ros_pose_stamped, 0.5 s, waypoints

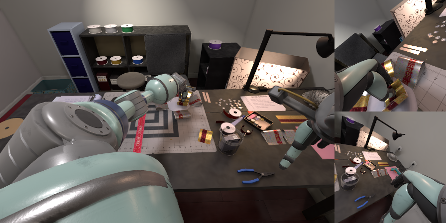R 449 60 311, 0 0 -100, 100 0 0, 96, tips 15 -12 123, 21 106 124, 4 106 125, -13 107 122. L 617 622 20, -1 0 -100, -81 -58 1, 4, tips 15 -36 124, 21 -55 125, 4 -55 125, -13 -50 122. Camera 98 68 611, 43 60 -67, 81 -59 -1
right_pose: {position: {x: 0.4494, y: 0.0596, z: 0.3106}, orientation: {x: 0.707, y: 0.707, z: 0.000, w: 0.000}}
right_gripper: {position: 0.0960}
right_thumb: {thumb_x: 0.0149, thumb_y: -0.0120, thumb_z: 0.1231}
right_index: {index_x: 0.0211, index_y: 0.1056, index_z: 0.1242}
right_middle: {middle_x: 0.0039, middle_y: 0.1063, middle_z: 0.1253}
right_ring: {ring_x: -0.0126, ring_y: 0.1067, ring_z: 0.1216}
left_pose: {position: {x: 0.6172, y: 0.6216, z: 0.0203}, orientation: {x: 0.889, y: -0.457, z: -0.005, w: 0.005}}
left_gripper: {position: 0.0039}
left_thumb: {thumb_x: 0.0153, thumb_y: -0.0359, thumb_z: 0.1244}
left_index: {index_x: 0.0207, index_y: -0.0548, index_z: 0.1252}
left_middle: {middle_x: 0.0041, middle_y: -0.0549, middle_z: 0.1252}
left_ring: {ring_x: -0.0125, ring_y: -0.0497, ring_z: 0.1221}

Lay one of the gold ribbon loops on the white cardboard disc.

right_pose: {position: {x: 0.4495, y: 0.0592, z: 0.3105}, orientation: {x: 0.707, y: 0.707, z: 0.000, w: 0.000}}
left_pose: {position: {x: 0.6178, y: 0.6213, z: 0.0203}, orientation: {x: 0.889, y: -0.457, z: -0.005, w: 0.004}}
left_gripper: {position: 0.0288}
left_thumb: {thumb_x: 0.0143, thumb_y: -0.0200, thumb_z: 0.1254}
left_index: {index_x: 0.0217, index_y: -0.0717, index_z: 0.1272}
left_middle: {middle_x: 0.0041, middle_y: -0.0719, middle_z: 0.1272}
left_ring: {ring_x: -0.0136, ring_y: -0.0658, ring_z: 0.1241}
